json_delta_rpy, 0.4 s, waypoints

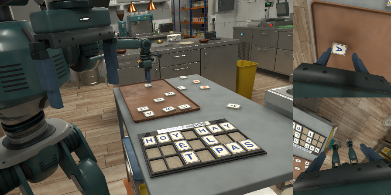R 412 -61 302, 0 0 -100, 0 -100 0, 110. L -37 702 50, 0 0 -100, 70 -72 0, 65. Base. Camera 698 -271 404, -57 74 -36, 81 58 -9

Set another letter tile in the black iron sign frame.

{"right": {"position": {"x": 0.1, "y": 0.0, "z": 0.0}}, "left": {"position": {"x": -12.0, "y": 3.8, "z": -7.0}, "rotation": {"roll": 0.2, "pitch": 0.2, "yaw": 0.0}}, "base": {"forward": 0.1, "left": -0.1, "turn_left": 0.0}}
